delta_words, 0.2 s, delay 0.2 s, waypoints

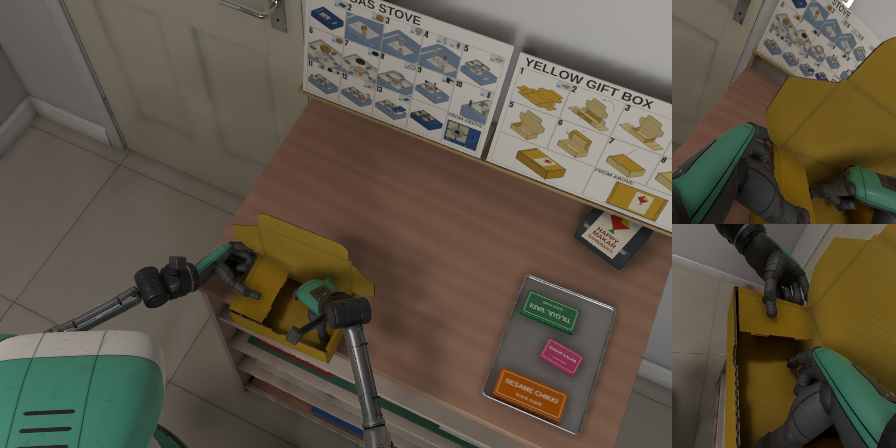R -74 1424 591, -7 100 -5, -50 1 86, 69, tips 15 -9 123, 15 105 124, 6 44 75, -10 40 66, -22 39 60. L -173 1373 670, 91 37 -20, -19 -7 -98, 64, tips 16 5 123, 16 -105 124, 6 -44 75, -10 -40 66, -22 -39 59. Base. Camera 1437, -1 87 49, 100 2 0

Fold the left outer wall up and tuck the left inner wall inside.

R near 5 tipnear 2 tipright 1 close 8t501501500i501486503m500500501r500500500l500501500 L right 1 down 2 tipaway 0 open 2t497501500i500500500m500501500r500500499l501500498 B500500500
